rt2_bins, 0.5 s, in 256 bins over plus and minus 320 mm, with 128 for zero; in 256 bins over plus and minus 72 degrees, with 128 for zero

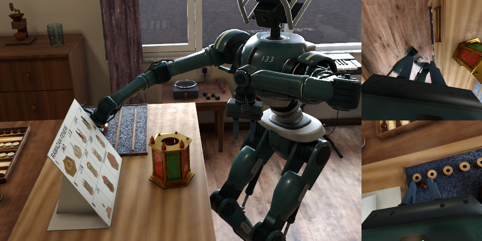R 702 -384 39, 54 -34 -77, -53 -85 1, 30. L 338 192 197, 0 0 -100, 60 -80 0, 40. Base. Camera 1233 1194 880, -49 -76 -42, -83 56 -3

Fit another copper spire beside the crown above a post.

0 128 128 126 128 128 128 254 128 128 128 128 128 128 162 128 128 128
